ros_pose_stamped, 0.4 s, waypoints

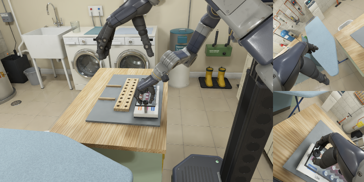R 416 45 111, 0 0 -100, 100 10 0, 31, tips 15 24 124, 24 70 125, 6 69 125, -10 41 56, -22 42 51. L 420 363 471, 0 0 -100, -100 0 0, 96, tips 15 12 123, 21 -106 124, 4 -106 125, -13 -107 122, -28 -104 102. Base. Camera 321 816 627, 15 -85 -50, -99 -15 -5
right_pose: {position: {x: 0.4160, y: 0.0451, z: 0.1108}, orientation: {x: 0.673, y: 0.740, z: -0.001, w: 0.001}}
right_gripper: {position: 0.0305}
right_thumb: {thumb_x: 0.0147, thumb_y: 0.0235, thumb_z: 0.1244}
right_index: {index_x: 0.0236, index_y: 0.0696, index_z: 0.1250}
right_middle: {middle_x: 0.0056, middle_y: 0.0685, middle_z: 0.1251}
right_ring: {ring_x: -0.0101, ring_y: 0.0412, ring_z: 0.0564}
right_little: {little_x: -0.0220, little_y: 0.0416, little_z: 0.0511}
left_pose: {position: {x: 0.4202, y: 0.3630, z: 0.4709}, orientation: {x: 0.707, y: -0.707, z: 0.000, w: 0.002}}
left_gripper: {position: 0.0960}
left_thumb: {thumb_x: 0.0151, thumb_y: 0.0120, thumb_z: 0.1231}
left_index: {index_x: 0.0211, index_y: -0.1057, index_z: 0.1242}
left_middle: {middle_x: 0.0040, middle_y: -0.1062, middle_z: 0.1253}
left_ring: {ring_x: -0.0125, ring_y: -0.1069, ring_z: 0.1215}
left_little: {little_x: -0.0281, little_y: -0.1044, little_z: 0.1022}
base: {forward: 0.0000, left: 0.0000, turn_left: 0.000}

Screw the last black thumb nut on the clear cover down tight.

right_pose: {position: {x: 0.4151, y: 0.0447, z: 0.1136}, orientation: {x: 0.299, y: 0.954, z: 0.001, w: -0.002}}
right_gripper: {position: 0.0376}
right_thumb: {thumb_x: 0.0147, thumb_y: 0.0205, thumb_z: 0.1244}
right_index: {index_x: 0.0236, index_y: 0.0724, index_z: 0.1250}
right_middle: {middle_x: 0.0058, middle_y: 0.0729, middle_z: 0.1251}
right_ring: {ring_x: -0.0101, ring_y: 0.0406, ring_z: 0.0619}
right_little: {little_x: -0.0222, little_y: 0.0400, little_z: 0.0564}
left_pose: {position: {x: 0.4197, y: 0.3617, z: 0.4713}, orientation: {x: 0.707, y: -0.707, z: 0.000, w: 0.001}}
